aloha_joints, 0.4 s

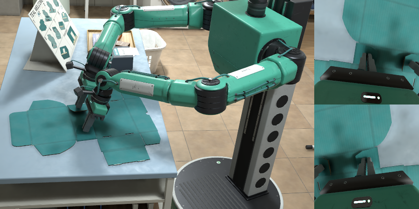R joints 84 27 -89 83 -115 78 -113, 739 -128 29, 37 -5 -93, -15 -99 -1, 6. L joints 91 15 -99 71 76 -67 52, 765 30 29, 37 -6 -93, -15 -99 1, 5. Torso joints 577. Camera 1211 1299 993, -42 -73 -54, -89 45 8
[1.584, 0.263, -1.734, 1.243, 1.334, -1.166, 0.906, 0.05, 1.473, 0.470, -1.555, 1.446, -2.005, 1.364, -1.973, 0.05, 0.577]

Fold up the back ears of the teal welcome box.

[1.585, 0.262, -1.730, 1.241, 1.338, -1.175, 0.902, 0.07, 1.476, 0.468, -1.554, 1.444, -1.999, 1.369, -1.976, 0.07, 0.577]
